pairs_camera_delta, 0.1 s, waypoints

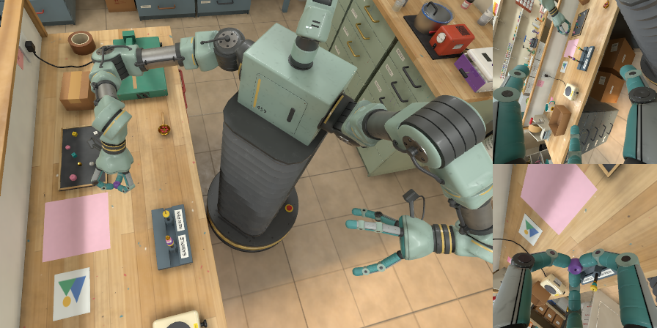R -385 69 901, -22 75 63, 84 -18 51, 16, tips 0 -16 132, 14 8 132, -14 7 132. L 250 163 689, -91 6 41, 32 -53 79, 142, tips 0 82 147, 71 -41 147, -71 -41 147. Base. Camera 1037, 11 -46 -88

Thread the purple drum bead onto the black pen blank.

R: position x=+82 y=+35 z=-20 rotation rx=+12.1 ry=+1.3 rz=-6.0 grip=-14 thumb thumb_x=+0 thumb_y=+2 thumb_z=-2 index index_x=-5 index_y=-2 index_z=-3 middle middle_x=+5 middle_y=-2 middle_z=-3 | L: position x=+0 y=-1 z=+0 rotation rx=+0.0 ry=-0.1 rz=+0.0 | base forward=+0 left=+0 turn_left=+0.0
